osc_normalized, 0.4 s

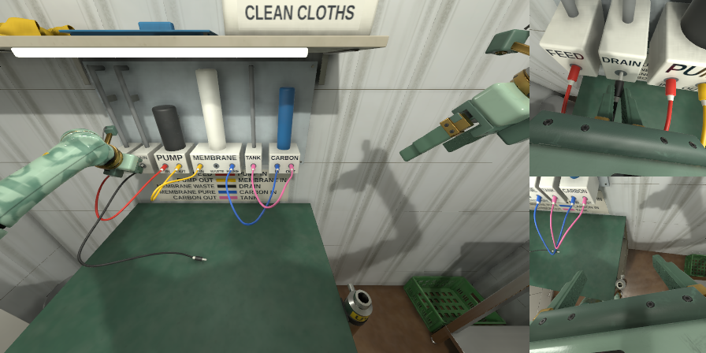R 426 -307 486, 52 20 -83, 34 -94 -1, 110. L 666 456 298, 69 12 -71, -1 -98 -17, 13. Base. Head 0 33. Camera 129 0 619, 84 0 -55, 0 -100 0

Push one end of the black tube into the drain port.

[-0.002, 0.001, 0.001, 0.000, 0.000, 0.000, -1.00, 0.052, -0.001, -0.002, 0.000, -0.011, -0.001, 1.00, -0.001, 0.000, 0.001, 0.000, 0.000]
